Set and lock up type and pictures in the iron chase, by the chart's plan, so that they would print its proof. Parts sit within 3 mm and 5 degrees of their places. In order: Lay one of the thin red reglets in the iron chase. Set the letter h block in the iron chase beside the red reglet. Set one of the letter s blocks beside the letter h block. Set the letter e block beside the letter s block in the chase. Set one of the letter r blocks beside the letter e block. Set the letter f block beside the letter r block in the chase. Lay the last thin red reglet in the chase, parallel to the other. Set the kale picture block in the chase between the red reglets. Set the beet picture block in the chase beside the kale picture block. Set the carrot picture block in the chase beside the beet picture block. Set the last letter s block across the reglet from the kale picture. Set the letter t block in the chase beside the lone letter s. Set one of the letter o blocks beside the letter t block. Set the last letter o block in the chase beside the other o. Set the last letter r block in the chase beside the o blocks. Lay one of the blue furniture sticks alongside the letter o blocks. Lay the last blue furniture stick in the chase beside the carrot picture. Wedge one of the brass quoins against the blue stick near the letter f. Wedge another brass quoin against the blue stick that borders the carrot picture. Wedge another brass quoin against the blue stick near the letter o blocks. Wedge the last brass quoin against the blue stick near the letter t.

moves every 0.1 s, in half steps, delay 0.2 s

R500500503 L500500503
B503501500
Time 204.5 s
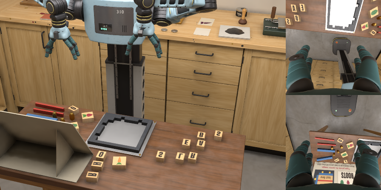C531 R410683641500600500598500482112t519434631i519566631m481566631r481434631e357615696 L500667613500600500402500518112t519566631i519434631m481434631r481566631e565625652

B509503500
B518506500
R502500496 B528508500
B536511499
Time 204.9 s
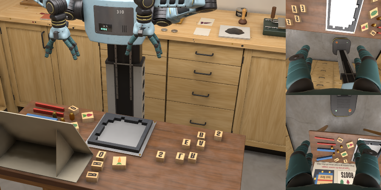C531 R410683639501600500598499482112t519434631i519566631m481566631r481434631e358615692 L500666610500600500402500518112t519566631i519434631m481434631r481566631e565625648

L502502493 B543513499
B548515499
B552516500
B554517500
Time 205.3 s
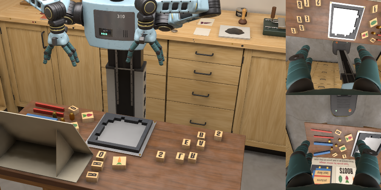C531 R412683619500600500598500482112t519434631i519566631m481566631r481434631e360615674 L502667591500600500402500518112t519566631i519434631m481434631r481566631e567625629

B555517499
B554516499
B551515499
B546514500
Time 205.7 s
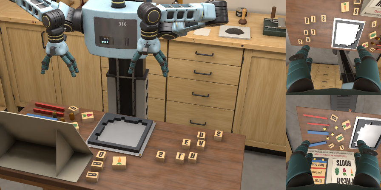C531 R415683595500600500598500482112t519434631i519566631m481566631r481434631e363615650 L505667566500600500402500518112t519566631i519434631m481434631r481566631e570625605

B540512500
B533510500
B525508499
B516505499
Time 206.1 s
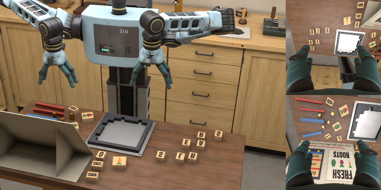C531 R417683577500600500598500482112t519434631i519566631m481566631r481434631e364615632 L507667548500600500402500518112t519566631i519434631m481434631r481566631e572625587

hold
hold
hold
hold
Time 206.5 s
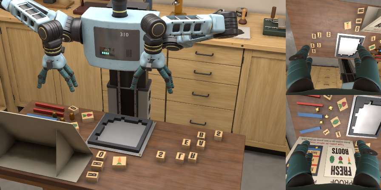C531 R417683573500600500598500481112t519434631i519566631m481566631r481434631e365615628 L508667544500600500402500518112t519566631i519434631m481434631r481566631e573625583

hold
hold
hold
hold
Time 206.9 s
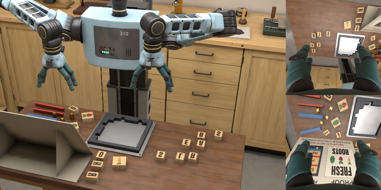C531 R417683573500600500598500481112t519434631i519566631m481566631r481434631e365615628 L507667544500600500402500518112t519566631i519434631m481434631r481566631e572625583

hold
R500496503 L500496503
R500488500e500488497 L500488500e497488497
R500474500e500474497 L500474500e499474499
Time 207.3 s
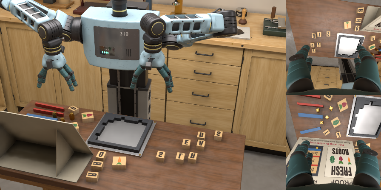C531 R417683573500600500598500481112t519434631i519566631m481566631r481434631e365615628 L507667544500600500402500518112t519566631i519434631m481434631r481566631e572625583

R500458503e501458499 L500458503e499458499
R501444504e501448501 L501442504e497448500
R501436504e503446500 L501436504e497444500
R500438503e501446499 L500438503e496446498
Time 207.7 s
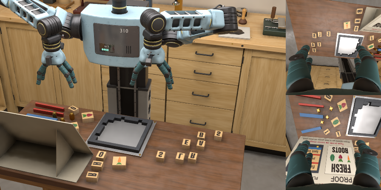C531 R417677573500600500598500481112t519434631i519566631m481566631r481434631e365609628 L507661544500600500402500518112t519566631i519434631m481434631r481566631e572619583

R500444503e501448499 L500444503e497448497
R499446501e501448499 L499446501e497448497
R500446503e501448499 L500446503e499448499
R500446503e500448497 L500446503e499448499
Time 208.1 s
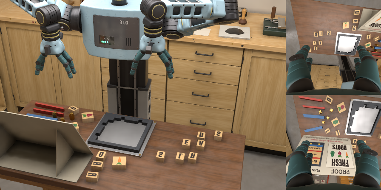C531 R417667573500600500598500481112t519434631i519566631m481566631r481434631e365600628 L507651544500600500402500518112t519566631i519434631m481434631r481566631e572610583

R501446504e500446497 L501446504e499446499
R500446503e502446496 L500446503e499446499
R501448501e502446496 L501448501e499446499
R501448501e502446496 L501448501e499446499
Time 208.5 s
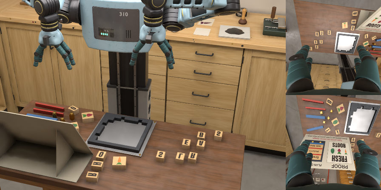C531 R417658573500600500598500481112t519434631i519566631m481566631r481434631e365591628 L507642544500600500402500518112t519566631i519434631m481434631r481566631e572601583

R501446501e500446497 L501444501e499446499
R500448503e500446497 L500446503e499446499
R500456503e499448496 L500456503e500450497
R500472503e500464494 L500472503e500464497
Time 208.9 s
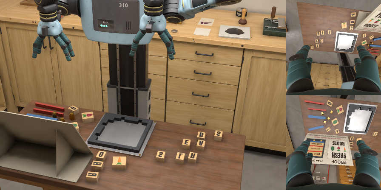C531 R417648573500600500598500481112t519434631i519566631m481566631r481434631e365582628 L507632544500600500402500518112t519566631i519434631m481434631r481566631e572592583

R500486503
L500496503
hold
hold
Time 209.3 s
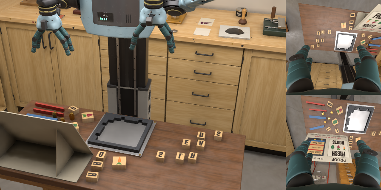C531 R417646573500600500598500481112t519434631i519566631m481566631r481434631e365577628 L507630544500600500402500518112t519566631i519434631m481434631r481566631e572587583

R500496503t500512500i500488500m500488500r500512500
hold
R500496503t500511500i500489500m500489500r500511500
Rt500510499i500490499m500490499r500510499
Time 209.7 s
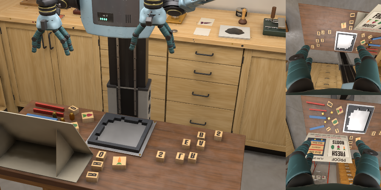C531 R417645573500600500598500481095t519445631i519556632m481556632r481444632e365577628 L507629544500600500402500518112t519566631i519434631m481434631r481566631e572587583

Rt500511500i500490500m500490500r500510500
Rt500511500i500489500m500489500r500511500
Rt500512500i500489500m500489500r500511500
Rt500511500i500489500m500489500r500511500
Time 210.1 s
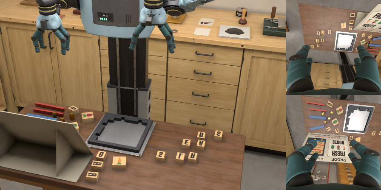C531 R417645573500600500598500481074t519456631i519546631m481546631r481454631e365577628 L507629544500600500402500518112t519566631i519434631m481434631r481566631e572587583

Rt500512500i500489500m500489500r500511500
R501498504t500512500i500489500m500489500r500511500
R500498506t500512500i500488500m500488500r500512500
Rt500513500i500488500m500488500r500512500
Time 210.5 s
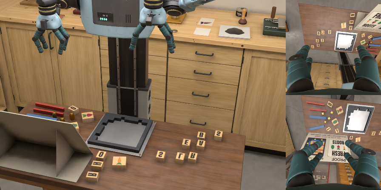C531 R417645573500600500598500481047t519471631i519533632m481533632r481467632e365577628 L507629544500600500402500518112t519566631i519434631m481434631r481566631e572587583

R500498506t500506500i500487500m500487500r500513500
Rt500505500i500494500m500494500r500506500
Ri500494500m500494500r500506500
Rt500506498i500493497m500493497r500507497
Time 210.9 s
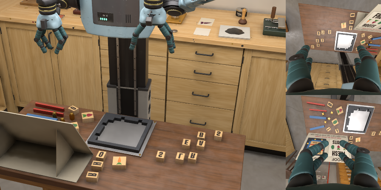C531 R417645573500600500598500481023t519481631i519520632m481520632r481480632e365577628 L507629544500600500402500518112t519566631i519434631m481434631r481566631e572587583

Rt500501499i500498499m500498499r500502499
R499500501i500499500m500499500r500501500
R489504500499500501500t500498501
R472512496498500504500
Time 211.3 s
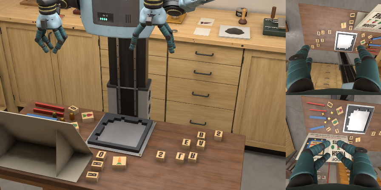C531 R417645573500600500598500481016t519484630i519516630m481516630r481484630e365577628 L507629544500600500402500518112t519566631i519434631m481434631r481566631e572587583

R451522494497498508500e492502512
R427534492495498513500e489504521
R404546494492496515500e485506531
R383558500494492520500e480512537
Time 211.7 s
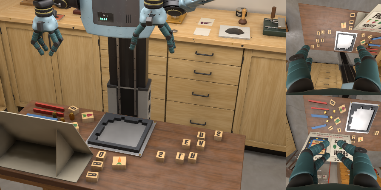C531 R408649572496600498598504482017t519483631i519517631m481517631r481483631e363578630 L507629544500600500402500518112t519566631i519434631m481434631r481566631e572587583

R365568511495488521500e476516544
R355580526499484523500e474524546
R353590541503480524500e471528551
R358602559506474524500e473534553
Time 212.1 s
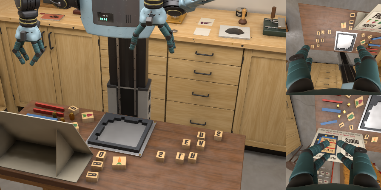C531 R388659572487599496598512488017t519483631i519517631m481517631r481483631e359581638 L507629544500600500402500518112t519566631i519434631m481434631r481566631e572587583

R371612576511468520500e474540551
R391622591514460517500e474546554
R417628605518454513500e476552550
R446634613521446508500e476560550
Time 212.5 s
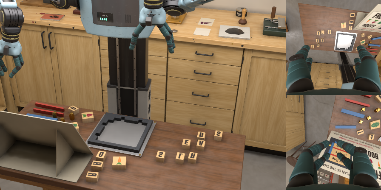C531 R364681585477597497597523509017t519483631i519517631m481517631r481483631e354588648 L507629544500600500402500518112t519566631i519434631m481434631r481566631e572587583

R480634617521440502500e479566545
R511632615521434497500e480570543
R540626610520430489500e485572533
R564616604517430486500e488574531
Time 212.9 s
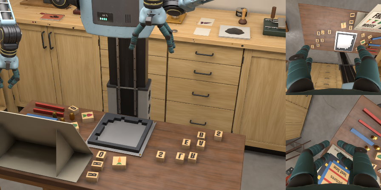C531 R360703603477597500587521544017t519483631i519517631m481517631r481483631e350598656 L507629544500600500402500518112t519566631i519434631m481434631r481566631e572587583

R581602596515430484500e491570525
R592586587512432481500e494564520
R596572577508436479500e495554513
R594558566505442479500e497548508 L503500503
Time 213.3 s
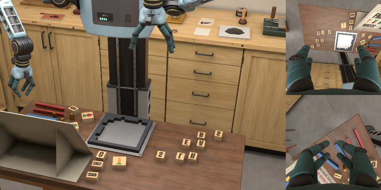C531 R373721619486599501564508577017t519483631i519517631m481517631r481483631e348610661 L507629544500600500402500518112t519566631i519434631m481434631r481566631e572587583

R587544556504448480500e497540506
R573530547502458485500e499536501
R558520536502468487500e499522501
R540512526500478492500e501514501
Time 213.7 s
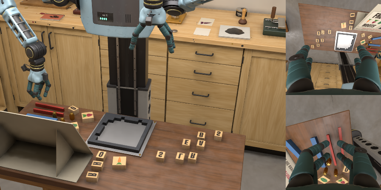C531 R387728628497600500539501592017t519483631i519517631m481517631r481483631e348617662 L507629544500600500402500518112t519566631i519434631m481434631r481566631e572587583

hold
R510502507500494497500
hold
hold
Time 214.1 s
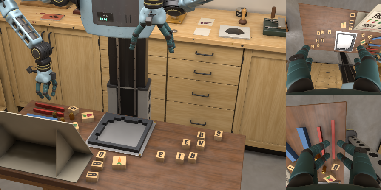C531 R390729630500600500532500595017t519483631i519517631m481517631r481483631e348619662 L507629544500600500402500518112t519566631i519434631m481434631r481566631e572587583

hold
R507502507
R512504513500496500500
R520510522500494500500
R524514529500492500500
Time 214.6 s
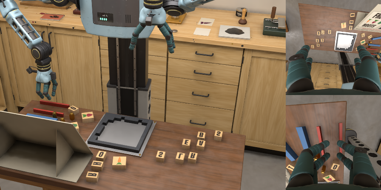C531 R391730631500600500532500595017t519483631i519517631m481517631r481483631e348619662 L507629544500600500402500518112t519566631i519434631m481434631r481566631e572587583

R524516529500492500500
R522514523500492500500
R514510515
hold
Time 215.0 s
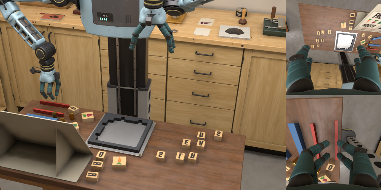C531 R394732635500600500528500596017t519483631i519517631m481517631r481483631e348623661 L507629544500600500402500518112t519566631i519434631m481434631r481566631e572587583

hold
hold
hold
hold
hold
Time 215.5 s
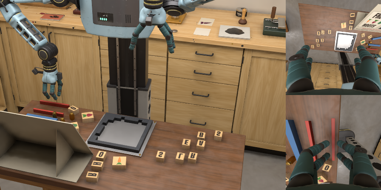C531 R396733636500600500526500597017t519483631i519517631m481517631r481483631e348624661 L507629544500600500402500518112t519566631i519434631m481434631r481566631e572587583

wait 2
R501518501
R500536500
R501546501
R500546500
R501538501
R501528501
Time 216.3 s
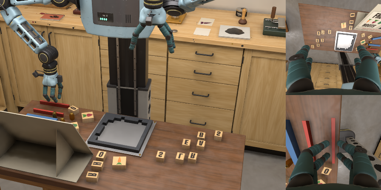C531 R395738636500600500526500597017t519483631i519517631m481517631r481483631e348629660 L507629544500600500402500518112t519566631i519434631m481434631r481566631e572587583

R501516501
hold
hold
hold
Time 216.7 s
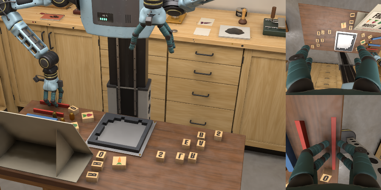C531 R396743636500600500526500597017t519483631i519517631m481517631r481483631e349632659 L507629544500600500402500518112t519566631i519434631m481434631r481566631e572587583

R500500503t500505500i500495500m500495500r500505500
hold
Rt500505500i500495500m500495500r500505500
Rt500505500i500495500m500495500r500505500
Rt500501500i500495500m500495500r500505500
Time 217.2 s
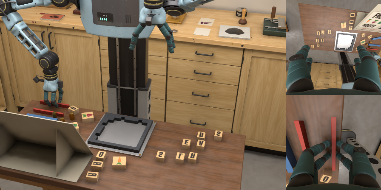C531 R395743636500600500526500597009t519488631i519513631m481513631r481487631e349632659 L507629544500600500402500518112t519566631i519434631m481434631r481566631e572587583

Rt500503498i500496498m500496498r500504498
Rt500506497i500491496m500491496r500509496
R501500501t500510496i500486493m500486493r500514493
Rt500510496i500485493m500486493r500514493
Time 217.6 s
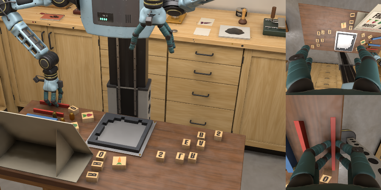C531 R395743636500600500526500597006t519489631i519511631m481511631r481489631e349632659 L507629544500600500402500518112t519566631i519434631m481434631r481566631e572587583

Rt500509496
hold
hold
R501494501
R501470501
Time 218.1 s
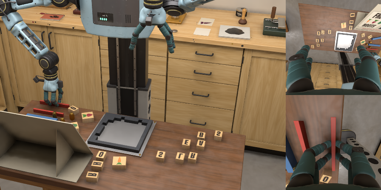C531 R395743636500600500526500597005t519490631i519511631m481511631r481490631e349632659 L507629544500600500402500518112t519566631i519434631m481434631r481566631e572587583

R503444500
R512426489
R522424474
R539442450500502500500
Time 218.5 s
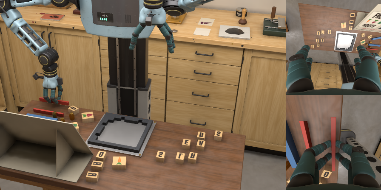C531 R396736635500600500526500597005t519490631i519511631m481511631r481490631e348627660 L507629544500600500402500518112t519566631i519434631m481434631r481566631e572587583

R555462430
R577478407
R592482393e524616429
R603486385e540626411
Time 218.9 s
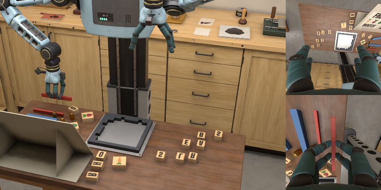C531 R406728623500600500527500596005t519490630i519511631m481511631r481490631e349632657 L507629544500600500402500518112t519566631i519434631m481434631r481566631e572587583

R610486387e555622397
R616490390
R620494394497500500500
R624498398
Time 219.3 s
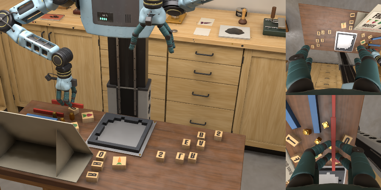C531 R421726606500600501527499596005t519490630i519511631m481511631r481490631e357653641 L507629544500600500402500518112t519566631i519434631m481434631r481566631e572587583

R625504403
R629508407
R633514411499502499500
R636518417
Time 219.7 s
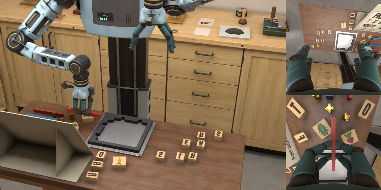C531 R445727587500600501527499596005t519490630i519511631m481511631r481490631e375667624 L507629544500600500402500518112t519566631i519434631m481434631r481566631e572587583

R636520423
R625520435
R611520446
R585516459
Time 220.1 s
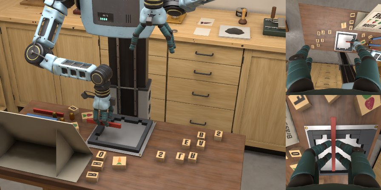C531 R465731575499600501528499596005t519490630i519511631m481511631r481490631e398672611 L508629544500600500402500518112t519566631i519434631m481434631r481566631e572587583

R559512472
R533506486
hold
hold
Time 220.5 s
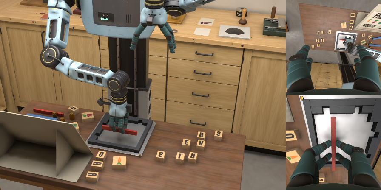C531 R478733569500600501528499596005t519490630i519511631m481511631r481490631e411671606 L508629544500600500402500518112t519566631i519434631m481434631r481566631e572587583

hold
hold
hold
hold
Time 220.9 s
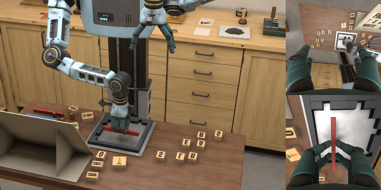C531 R478733569500600500528500596005t519490630i519511631m481511631r481490631e411671606 L508629544500600500402500518112t519566631i519434631m481434631r481566631e572587583

hold
R496500504
hold
hold
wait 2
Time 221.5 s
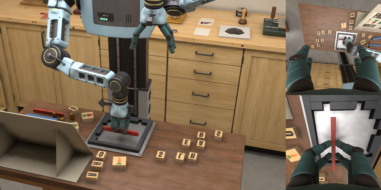C531 R478733569500600500528500596005t519490630i519511631m481511631r481490631e411671606 L508629544500600500402500518112t519566631i519434631m481434631r481566631e572587583

R500510500
R501520499500498500500
R501534499
R500542500
R500536503499500499500
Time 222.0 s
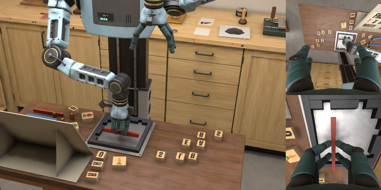C531 R478737569500600500527500596005t519490630i519511631m481511631r481490631e412671606 L508629544500600500402500518112t519566631i519434631m481434631r481566631e572587583

R500524503
R503510503
R503504500
R503500500
